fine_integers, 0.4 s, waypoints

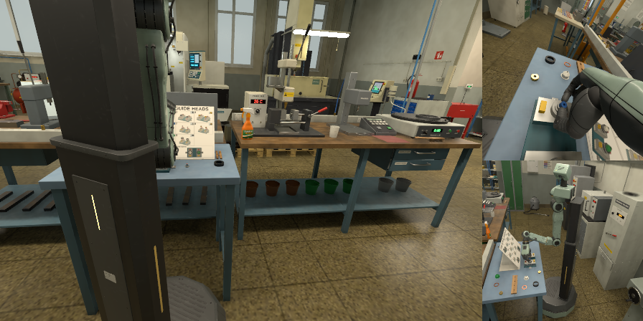R 244 279 929, -21 -4 -98, -22 98 0, 7, tips 22 37 128, 24 73 131, 8 53 78, -13 50 70. Base. Camera -516 -535 1320, 87 33 -37, 37 -93 5
24359,27925,92894,3203,-29058,313,700,2216,3688,12822,2439,7257,13063,826,5339,7805,-1342,5032,6972,0,0,0

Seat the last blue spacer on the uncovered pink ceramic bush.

24358,27932,92871,3204,-29057,307,1293,2227,3300,12828,2336,7850,13049,826,5229,8826,-1335,4828,7910,9,0,-1
